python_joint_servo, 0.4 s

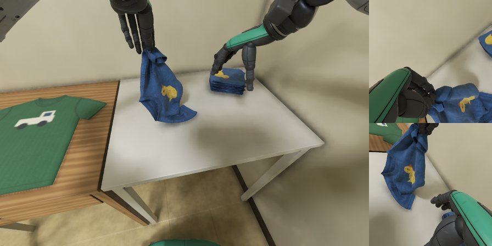R joints 114 56 -82 106 95 -67 9, 544 -131 201, -1 0 -100, 73 68 0, 96, tips 15 -12 123, 21 106 124, 4 106 125, -13 107 122, -28 104 102. L joints 104 33 -62 105 55 -103 64, 570 91 266, 11 1 -99, -99 -12 -11, 0, tips 18 -54 119, 21 -63 127, 4 -53 124, -12 -50 122, -28 -52 109. Torso joints 166. Base. Head 0 34. Camera 186 0 405, 67 0 -74, 0 -100 0
right.servo_j([1.981, 0.972, -1.439, 1.848, 1.658, -1.175, 0.165])
right.gripper.move(0.096)
right.move_thumb(0.015, -0.012, 0.123)
right.move_index(0.021, 0.106, 0.124)
right.move_middle(0.004, 0.106, 0.125)
right.move_ring(-0.013, 0.107, 0.122)
right.move_little(-0.028, 0.104, 0.102)
left.servo_j([1.819, 0.584, -1.084, 1.824, 0.956, -1.799, 1.120])
left.gripper.move(0.000)
left.move_thumb(0.018, -0.054, 0.119)
left.move_index(0.021, -0.063, 0.127)
left.move_middle(0.004, -0.053, 0.124)
left.move_ring(-0.012, -0.050, 0.122)
left.move_little(-0.028, -0.052, 0.109)
torso.move(0.166)
base.move(0.000, 0.000, 0.000)
head.move(-0.001, 0.601)

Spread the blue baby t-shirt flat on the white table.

right.servo_j([1.979, 0.972, -1.441, 1.847, 1.657, -1.173, 0.164])
left.servo_j([1.899, 0.593, -1.063, 1.791, 0.954, -1.780, 1.049])
left.move_thumb(0.020, -0.077, 0.104)
left.move_index(0.019, -0.033, 0.114)
left.move_middle(0.005, -0.045, 0.120)
